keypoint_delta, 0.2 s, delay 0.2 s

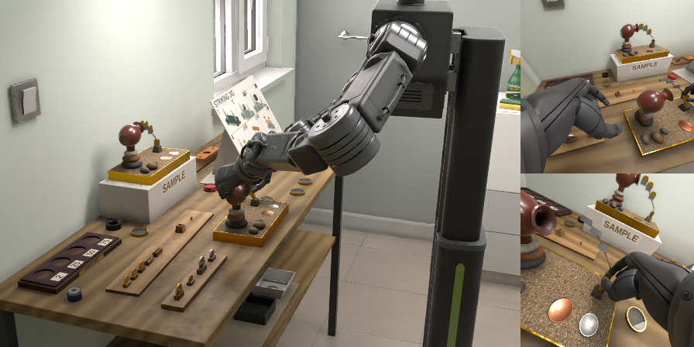R -7 660 1688, -17 94 -30, -94 -6 34, 0, tips 19 47 95, 13 64 106, 5 38 52, -8 36 47, -18 35 43. L -57 553 1425, 12 82 56, 98 0 -21, 26, tips 13 -13 104, 13 -66 105, 5 -37 62, -8 -34 56, -18 -33 50. Base. Camera 721, 0 34 94, 100 0 0

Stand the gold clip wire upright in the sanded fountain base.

R498499500507500500499500503t493485508i500498500m500499509r500498508l500498507 L497501501496500501504500499t500499500i500501500m500500500r500500500l500500500 B500500500
